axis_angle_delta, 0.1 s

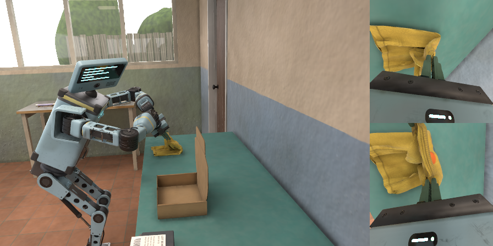R 578 -34 113, 51 27 -81, 84 3 54, 3. L 568 93 118, 55 -14 -82, 83 15 53, 5. Base. Camera 531 -1749 693, 9 96 -27, 99 -10 -3

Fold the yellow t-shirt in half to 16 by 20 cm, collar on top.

right position: 0.3 0.0 -0.2; rotation: -0.01 1.00 -0.08 0.2; gripper: 0.0
left position: 0.3 0.0 -0.2; rotation: 0.00 0.98 0.19 0.1; gripper: 0.0
base: -0.8 -0.1 0.0
